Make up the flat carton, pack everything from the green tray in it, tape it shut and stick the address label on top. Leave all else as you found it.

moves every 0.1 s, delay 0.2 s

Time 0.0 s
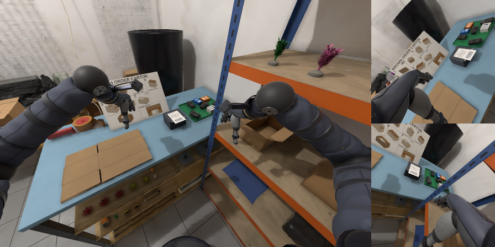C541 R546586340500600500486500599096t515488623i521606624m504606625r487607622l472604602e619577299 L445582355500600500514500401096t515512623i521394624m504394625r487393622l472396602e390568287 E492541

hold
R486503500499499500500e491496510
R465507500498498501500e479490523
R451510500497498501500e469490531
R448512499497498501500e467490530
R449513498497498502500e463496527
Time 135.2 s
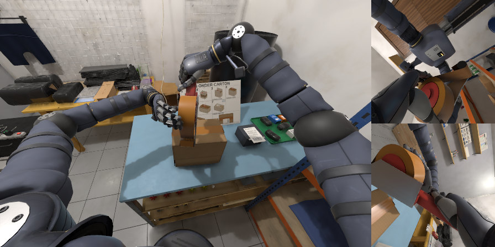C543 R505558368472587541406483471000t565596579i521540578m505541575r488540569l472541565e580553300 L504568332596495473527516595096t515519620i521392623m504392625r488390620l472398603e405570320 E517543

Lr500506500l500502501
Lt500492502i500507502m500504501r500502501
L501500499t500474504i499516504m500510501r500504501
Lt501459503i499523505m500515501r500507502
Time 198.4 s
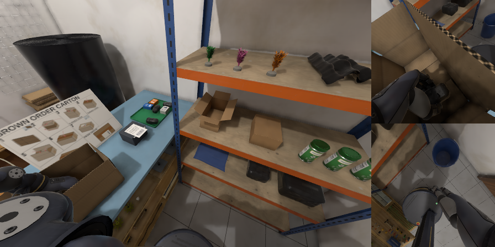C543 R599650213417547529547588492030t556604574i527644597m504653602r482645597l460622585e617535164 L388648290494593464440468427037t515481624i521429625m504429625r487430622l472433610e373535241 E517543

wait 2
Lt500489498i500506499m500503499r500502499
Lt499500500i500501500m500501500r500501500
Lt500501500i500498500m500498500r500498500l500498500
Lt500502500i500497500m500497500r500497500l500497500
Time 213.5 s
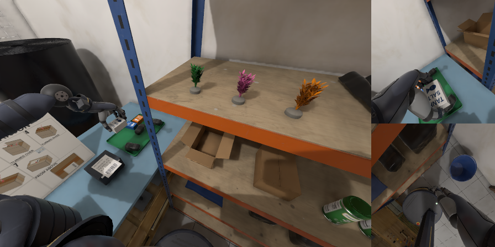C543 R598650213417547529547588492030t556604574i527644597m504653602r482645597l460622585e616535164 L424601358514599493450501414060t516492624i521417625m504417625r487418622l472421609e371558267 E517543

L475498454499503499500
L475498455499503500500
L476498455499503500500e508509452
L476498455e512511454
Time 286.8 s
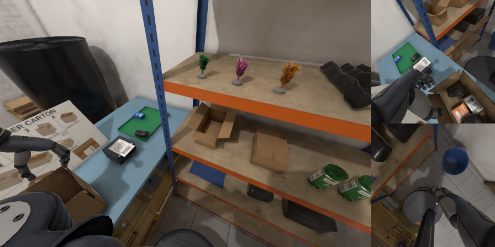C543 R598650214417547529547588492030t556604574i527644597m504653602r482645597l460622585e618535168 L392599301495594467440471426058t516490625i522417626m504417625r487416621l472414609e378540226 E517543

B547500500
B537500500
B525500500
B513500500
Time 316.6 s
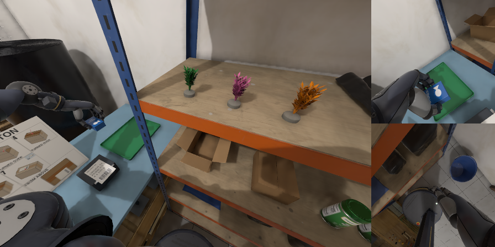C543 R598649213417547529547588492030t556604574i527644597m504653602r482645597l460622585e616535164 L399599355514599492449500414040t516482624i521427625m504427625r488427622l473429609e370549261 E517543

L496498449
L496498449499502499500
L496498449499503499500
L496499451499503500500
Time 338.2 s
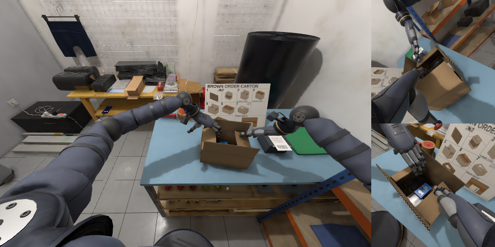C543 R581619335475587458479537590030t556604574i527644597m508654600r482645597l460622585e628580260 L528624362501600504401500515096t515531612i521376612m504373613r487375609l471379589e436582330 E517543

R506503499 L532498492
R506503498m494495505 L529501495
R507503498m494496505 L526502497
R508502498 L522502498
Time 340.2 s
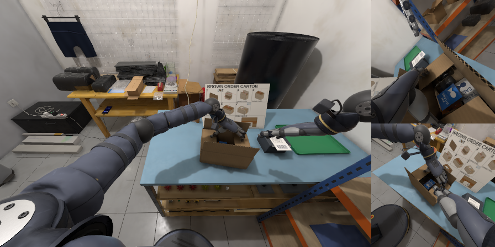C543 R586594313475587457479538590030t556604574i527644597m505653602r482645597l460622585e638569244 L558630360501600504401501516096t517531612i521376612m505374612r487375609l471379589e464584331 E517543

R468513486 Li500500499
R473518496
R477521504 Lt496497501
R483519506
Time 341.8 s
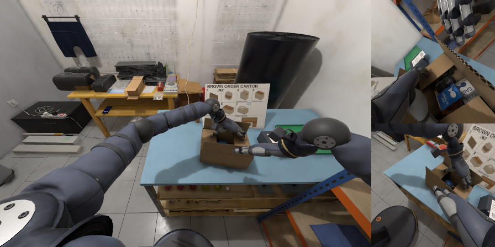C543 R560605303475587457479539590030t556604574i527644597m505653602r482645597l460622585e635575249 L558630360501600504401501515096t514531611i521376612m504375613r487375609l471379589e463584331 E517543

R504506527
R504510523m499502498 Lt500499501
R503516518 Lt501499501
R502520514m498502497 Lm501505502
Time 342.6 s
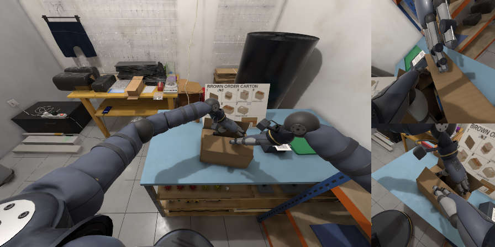C543 R563613319475588459479537591030t556604574i527644597m506653602r483645597l460622585e631580256 L558630361501600504401501515096t513531611i521376612m502375613r487375609l471379589e464584331 E517543

R501520503m497500500r499499501 Lt502499501m503505503
R500515502m496499501r499499502e499502501 Lm503505502
Rr499498502 Lt502499500m503505502e499498501
R501507500m496498502
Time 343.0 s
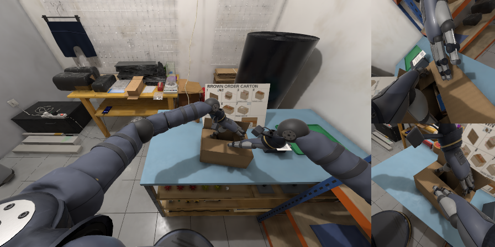C543 R563621320475588459479537591031t556604574i527644597m505655600r483647595l460622585e630583256 L558630361502600504401501515096t514532611i521376612m503375613r487375609l471379589e463584331 E517543

Rr498499501 Lt503499501m503504502
Rm496498502r498498503 Lt503501500
L498503501t503507495i500494495m503497496r500494495l499495494
Rm496498503r498498502 L498494501m502496496
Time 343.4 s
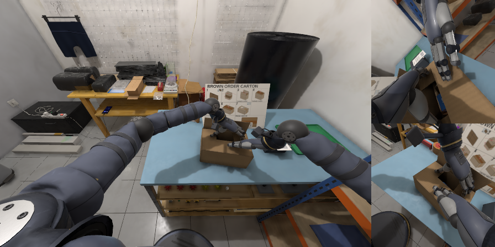C543 R563621321475588460479535591030t556604574i527644597m505654600r483646596l460622585e630583256 L558630361502600505401501515096t514531611i521376612m504376613r487375609l471379589e463583331 E517543

Rr498497503 L498481501t501506494m502495495l499497496
Rm496498503 L497465503501500500500t498500498m499496497
Rr498498502 L493457506502500500500m498497499
Rm495498502r498498502 L486457510503500500500
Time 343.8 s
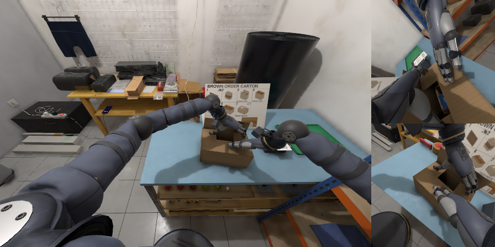C543 R563621321475588461479535591030t556604574i527644597m505654602r483645597l460622585e630582256 L558624361501600504401500515096t517537607i521370607m506372609r487369605l469375584e463581332 E517543

Rm495497502 L480463517504500500500e484479506
L479477528505500499500e486484504
Rm495498502 L480489537505500499500
Rm495497503 L480498543505500500500
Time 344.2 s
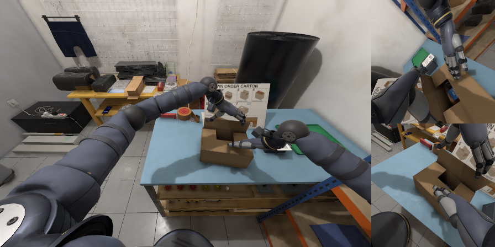C543 R563621321475588461479535591030t556604574i527644597m505654601r482645597l460622585e630583256 L551606367501599511401500515096t515537606i521370607m504369608r487369604l469375583e458572335 E517543

L482504543505500500500
L487517533504500499500
Rm496497504r498497503 L491527520
L494528502
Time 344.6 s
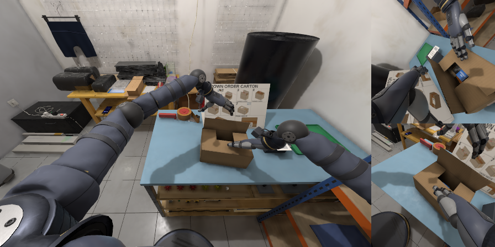C543 R563621321475589461479535591030t556604574i527644597m504654601r482645597l460622585e630583256 L542606384503598518401500515096t515537606i521370607m504369608r487369604l469375583e456570335 E517543

L497522487499500501500
L497514477497500501500
L497508474496500501500e482506498
L497510477496500501500e485505498
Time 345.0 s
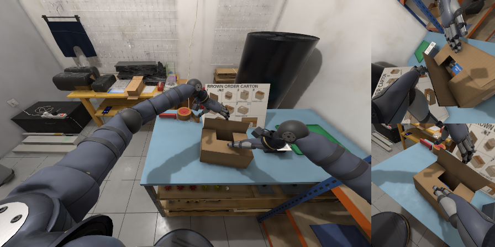C543 R563621321475589461479534591030t556604574i527644597m504653602r482645597l460622585e630583255 L540616384503598518401500515096t515537606i521370607m504369608r487369604l469375583e454576334 E517543

Rm495498502 L498514482496501501500i504500501e491506498
Rr499498502 L499519486496502501500i505501502
L499523488496502502500
L500526490496502503500
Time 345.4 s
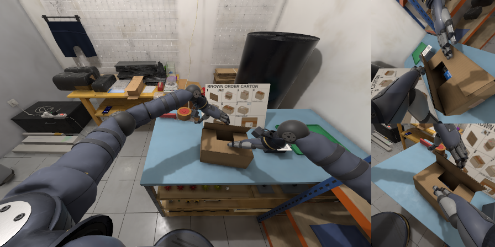C543 R563621321475589461479534591030t556604574i527644597m504653602r482645597l460622585e630583255 L538619374503599512401501514096t515537606i516368605m504369608r487369604l469375583e448578333 E517543

Rm496497502r499498503 L500527492496501503500i507505504
L500528494496501504500i507507506
L500526496497502504500i508508507
Rm496496504r499498502 L500519497i505508506
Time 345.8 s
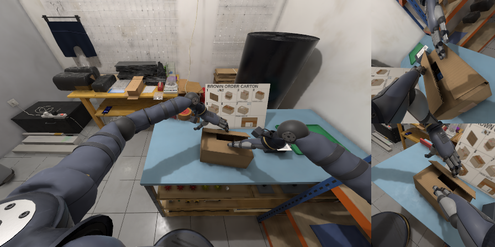C543 R563621321475589461479534591030t556604574i527644597m504654601r482645597l460622585e630583256 L538628370504600506401503513096t515537606i519366603m504369608r487369604l469375583e446583332 E517543

R502502498r499497503 L499507499i503507504m501503502
R504487496r499498502 L496487498501501504500m502504503
R506469494m497496504 L494466497503501504500
R506459493m498496504 L492452496504501503500i501505503m501501501
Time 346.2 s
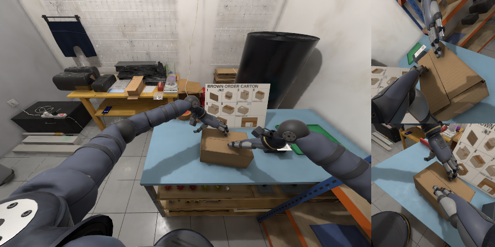C543 R563620320475588460479536591030t556604574i527644597m503653601r482645598l460622585e630582255 L538630368504600504401503514096t515537606i523370607m503368607r487369604l469375583e446585331 E517543

R505458493m499498503r501501499 L492451496503500501500i500502502e491475506
R504467495m502503498 L494461497502500500500i498498499m500499499e493478505
R504478497m503504497 L496474499i497496497
R502489499m503503497r500501499 L498488500i497496497
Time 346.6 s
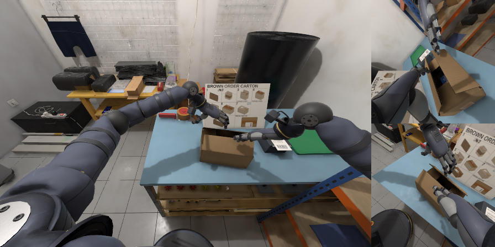C543 R565603318475587458479538590028t556604574i527644597m501649606r482644599l460622585e632576256 L534611367502600509401501514096t515537606i524375610m504370609r487369604l469375583e442577333 E517543

hold
hold
L500500500501500500500
hold
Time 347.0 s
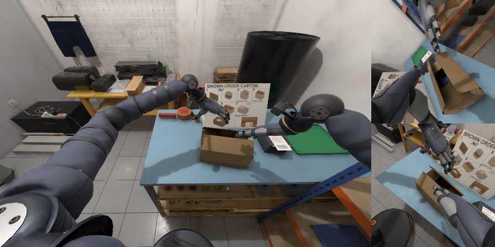C543 R566599317475587457479539590030t556604574i527644597m504653603r482645597l460622585e632573256 L533606367502600509401500515096t515537606i521371607m504370608r487369604l469375583e440573333 E517543

hold
B501500498
B504500488
B508500471
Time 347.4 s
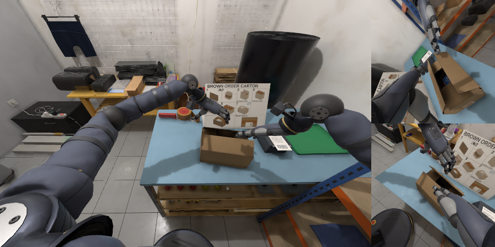C543 R566599317475587457479539590030t556604574i527644597m504653602r482645597l460622585e632573257 L533606367502599510401500515096t515537606i521371607m504370608r487369604l469375583e440573333 E517543

R503501500 L503501500 B513499455
B515499447
B515499449
B513500458
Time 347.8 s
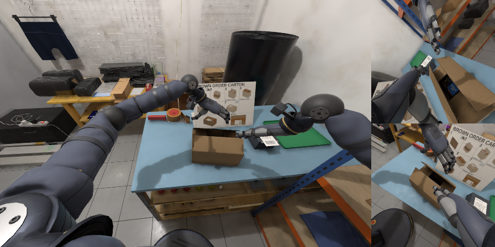C543 R567599317475587457479539590030t556604574i527644597m504653602r482645597l460622585e631573259 L534606367502599510401501515096t515537606i521371607m504370608r487369604l469375583e438573331 E517543

B508500473
L497499499500500500500
R497499499 L497499499
hold
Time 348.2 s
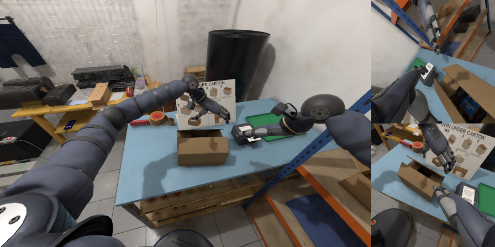C543 R566599317475587457479539590030t556604574i527644597m504653602r482645597l460622585e631573256 L534606366501599510401500515096t515537606i521371607m504370608r487369604l469375583e440573333 E517543

hold
hold
L479500506500497500500t500495505i500505504m500505504r500505505l501503505 B500500500
L457500512500494499500
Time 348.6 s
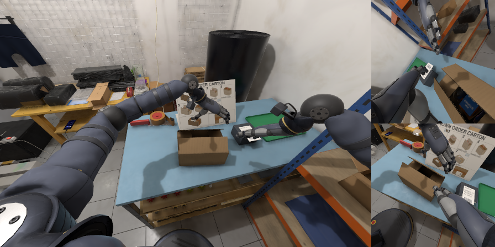C543 R566599317475587457479539590030t556604574i527644597m504653602r482645597l460622585e632573256 L534606367501599510401500515096t515537606i521371607m504370608r487369604l469375583e441573333 E517543

L448501515500492498500i500504504m500504504r500506505l501503504
L449501515499492498500t500497503i500503504m500504504r500504503l501503503
L452502516499492499500e464498487
L453502517500491499500t500498502i500501501m499500500
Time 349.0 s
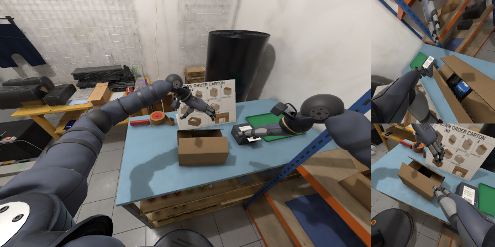C543 R566599317475587457479539590030t556604574i527644597m504653602r482645597l460622585e632573256 L516606372502599510400502505096t515532610i521375611m504375612r487375610l471379589e429574330 E517543

L453502518500490499500t500497502i500504502m500502501
L452503519499489499500t500499500i500501500m500501500
L452503521499489498500m500501501
L454504522500488498500
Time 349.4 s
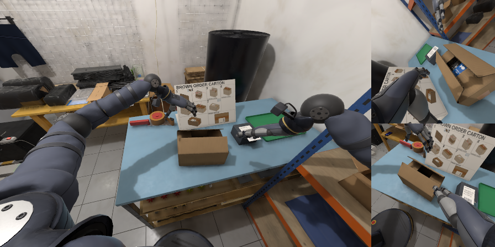C543 R566599317475587457479539590030t556604574i527644597m504653602r482645597l460622585e632573257 L495607379503599510400504491096t515529614i521379614m504377614r487377611l471381590e413574324 E517543

L456505524500486498500
L457506526500485498500e486496491
L460506528500484498500
L463507530500483498500
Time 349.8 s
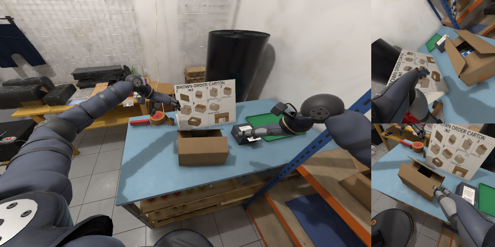C543 R566599317475587457479539590030t556604574i527644597m504653602r482645597l460622585e632573256 L477609388504599510404507474096t515529613i521378614m504377615r487377611l471381590e404574318 E517543

L469508530499483498500
L475508530499483497500
L481508530500482497500
L486509529500482498500
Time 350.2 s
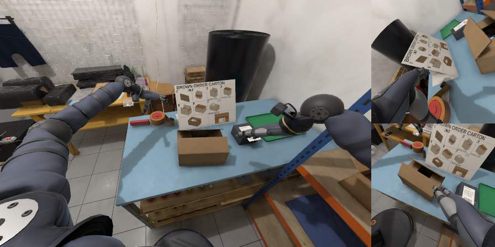C543 R566599317475587457479539590030t556604574i527644597m504653602r482645597l460622585e632573256 L459612403506599510415510448096t515529613i521378614m504377615r487377611l471381590e401573316 E517543

L492509529500483498500
L497509529501483498500
L502510529501482498500
L505509527500483498500
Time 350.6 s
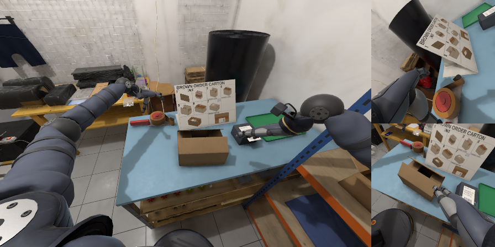C543 R566599317475587457479539590030t556604574i527644597m504653602r482645597l460622585e632573256 L453616414507599511431513429096t515529613i521378614m504377615r487377611l471381590e406575319 E517543

L504505517500490499500
hold
L501499500501500500500
hold
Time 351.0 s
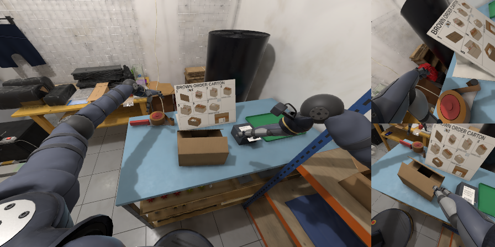C543 R566599317475587457479539590030t556604574i527644597m504653602r482645597l460622585e632573256 L454620425507599512449514415096t515529613i521378614m504377615r487377611l471381590e414576324 E517543

hold
hold
L501500499
hold
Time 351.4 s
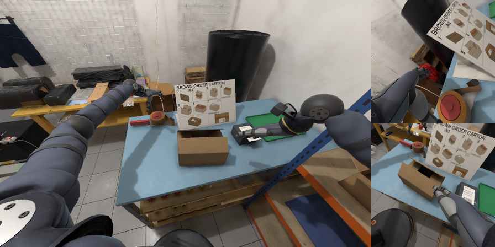C543 R566599317475587457479539590030t556604574i527644597m504653602r482645597l460622585e632573256 L454619425508599513449515415096t515529613i521378614m504377615r487377611l471381590e414576324 E517543

hold
hold
L501507500e500499500
L501514499500499500500
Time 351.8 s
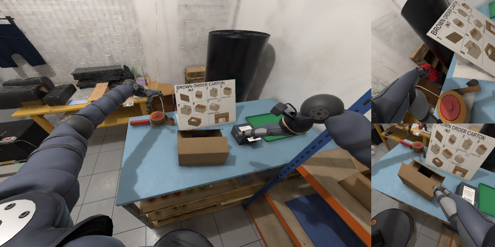C543 R566599317475587457479539590030t556604574i527644597m504653602r482645597l460622585e632573256 L454619425507599513449515415096t515529613i521378614m504377615r487377611l471381590e414576324 E517543

L500522499
L499529499500498500500
L500530499
L500529499500499500500
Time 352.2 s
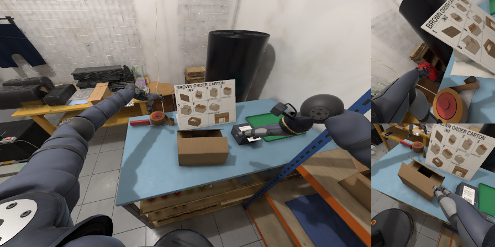C543 R566599317475587457479539590030t556604574i527644597m504653602r482645597l460622585e632573257 L455627425507599513450515415096t515529613i521378614m504377615r487377611l471381590e414577324 E517543

L500525499
L500522500
L500520500
L500518500
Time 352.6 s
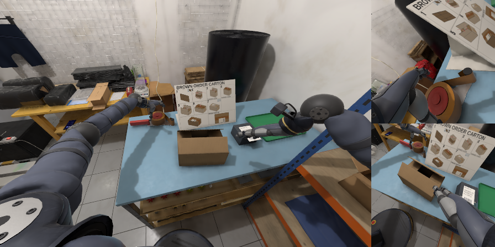C543 R566599317475587457479539590030t556604574i527644597m504653602r482645597l460622585e632573256 L455639424507599513451514414096t515529613i521378614m504377615r487377611l471381590e416583323 E517543

L500514500
L500508500
L500504499
Lt500501500
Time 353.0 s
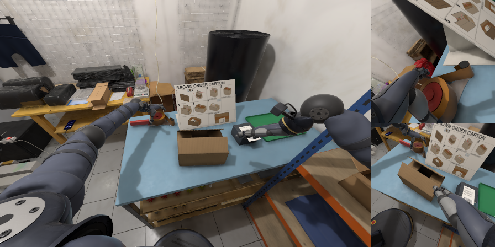C543 R566599317475587457479539590030t556604574i527644597m504653602r482645597l460622585e632573256 L454646424507599513451514414096t515529613i521378614m504377615r487377611l471381590e420587323 E517543

L500500500
Lt500500501
Lt500499500
hold
L499499500
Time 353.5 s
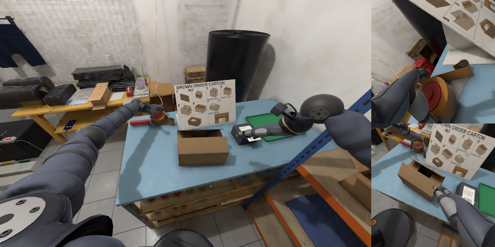C543 R566599317475587457479539590030t556604574i527644597m504653602r482645597l460622585e632573256 L454647424507599513451515414096t515530613i521378614m504377615r487377611l471381590e420587323 E517543

Lt500501500
hold
Lt500500501
Lt500499500
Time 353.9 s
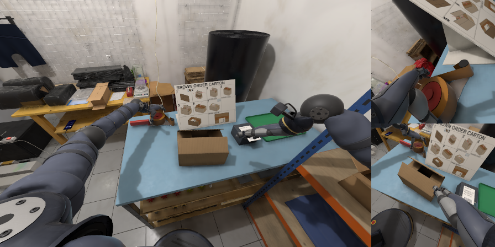C543 R566599317475587457479539590030t556604574i527644597m504653602r482645597l460622585e632573256 L454647424507599513451515414096t515529613i521378614m504377615r487377611l471381590e420587323 E517543

hold
Lt500495503i500505504m500505504r500506504l501503503
Lt500497502
Li500506504m500505504r500505504l501503503
Lt500504497i500507504m500506503r500505503l500504503
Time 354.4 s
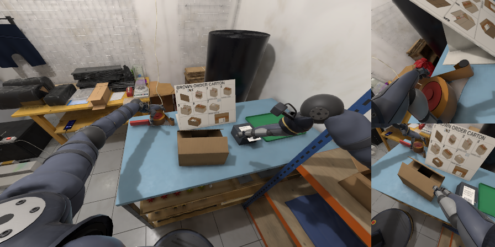C543 R566599317475587457479539590030t556604574i527644597m504653602r482645597l460622585e632573256 L454647424507599513451515414096t515529613i521378614m504378615r487377611l471381590e420587323 E517543

Lm500506503r500505503l500504504
Li500505503m500505503r500505503l500504504
Lt500501499i500504503m500504503r500504503l500504503
Lt500501500i500504503m500504503r500504503l500504503
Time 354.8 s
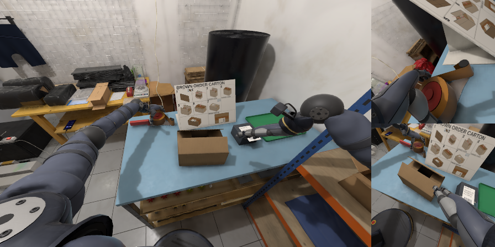C543 R566599317475587457479539590030t556604574i527644597m504653602r482645597l460622585e632573256 L454647424507599513451515414096t515529613i521387620m504386621r487386617l472387595e420587323 E517543

Lt500501499i500507503m500505502r500505503l500507505
Li500507502m500506501r500506502l500506504
Li500502501m500506501r500507501
Lt500501500i500498500l500504502
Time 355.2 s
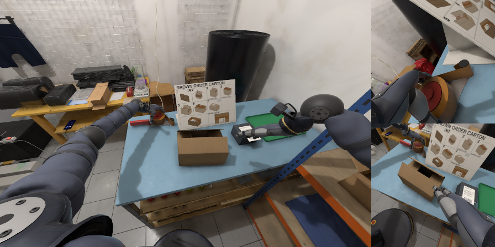C543 R566599317475587457479539590030t556604574i527644597m504653602r482645597l460622585e632573256 L454647424507599513451515414096t515531612i521392623m504392625r487391621l472394601e420587323 E517543

Lt500501499m500506500r500504500l500504502
Li500502501m500501500r500503500l500501501
Lt500495503i500505502m500501500
Lt500493505i500505502m500501501r500502500
Lt500494504i500504501m500502500
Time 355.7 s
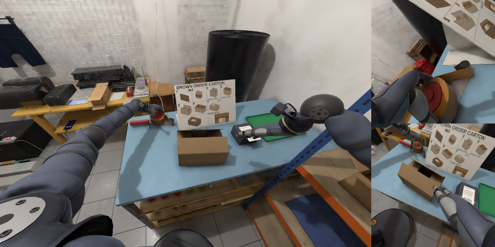C543 R566599317475587457479539590030t556604574i527644597m504653602r482645597l460622585e632573256 L454647425507599513451515414096t515533610i521393624m504398625r488399622l472401605e420587323 E517543

Lt500497502m500503500
hold
hold
L499501499t499498501
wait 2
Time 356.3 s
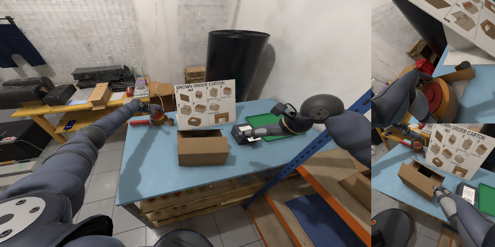C543 R566599317475587457479539590030t556604574i527644597m504653602r482645597l460622585e632573256 L454646425508599513451515414096t515530613i521396625m504399625r488401622l473402606e420587323 E517543

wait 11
Lt501498501i500501500
hold
hold
Lt500498501m500501500l500499500
Lt500499501i500499500m500501500l500499500
Lt500501499i500498499m500498500r500498500
Lt500502498i500497499m500497500r500497500l500498499
Lt500503496i500496498m500496500r500495500l500496498
Li500491495m500491497r500490498l500492495
Lt500502497i500483488m500485492r500488495l499486491
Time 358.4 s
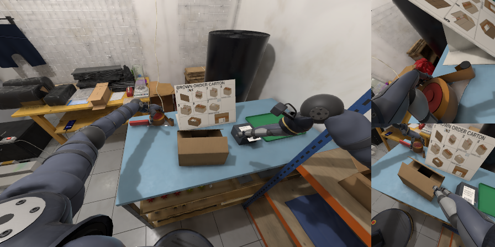C543 R566599317475587457479539590030t556604574i527644597m504653602r482645597l460622585e632573257 L454646424507599513451515414096t515533609i521395624m504398625r488399622l473402605e420587323 E517543

Lt500502498i500482486m500486492r500485492l499484488
Li500490492m500490494r500489493
Lt500501500i500499499
Lt500500501i500503503
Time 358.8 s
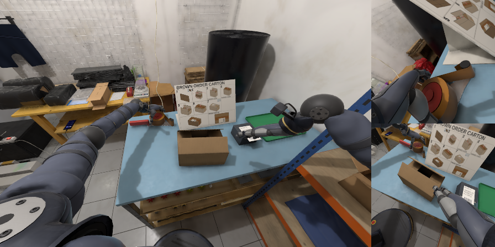C543 R566599317475587457479539590030t556604574i527644597m504653602r482645597l460622585e632573256 L454647424507599513451514414096t515536605i521380615m504383619r488385617l472388597e420587323 E517543

hold
Lt500498501
Lt500497503
Lt500496503
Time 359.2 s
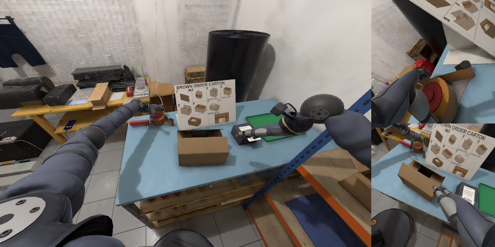C543 R566599317475587457479539590030t556604574i527644597m504653602r482645597l460622585e632573256 L454647424507599513451515414096t515536606i521379615m504379616r487379613l472382591e420587323 E517543

Lt500497503
Lt500497502
hold
Lt499498502
hold
hold
hold
hold
Lt500501499
hold
hold
hold
Lt500500499
hold
hold
hold
Lt500499501
hold
hold
Lt500499501
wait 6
Lt499500500
hold
hold
hold
hold
hold
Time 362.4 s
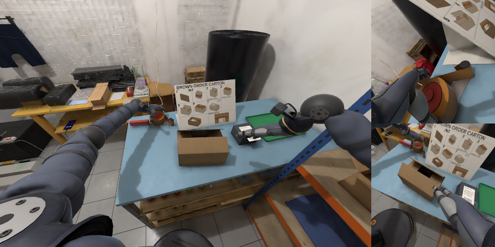C543 R566599317475587457479539590030t556604574i527644597m504653602r482645597l460622585e632573256 L454647424507599513451515414096t515533610i521380615m504379616r487379613l472382591e420587323 E517543

Lt500500501
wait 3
Lt500498501
L500498499t500495503
L500497499
L500497500t500496502
L500497500
hold
